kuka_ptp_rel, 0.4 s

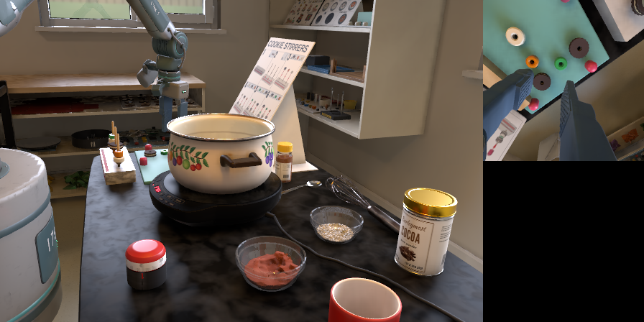R joints -49 51 82 8 45 6, 447 513 89, -4 11 -99, -59 80 11, 43. Torso joints 146. Base. Camera 284 -710 397, 29 90 -32, 95 -30 2

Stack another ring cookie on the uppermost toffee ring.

PTP_REL {A1 1.01, A2 4.30, A3 -6.36, A4 -1.31, A5 3.94, A6 0.72}
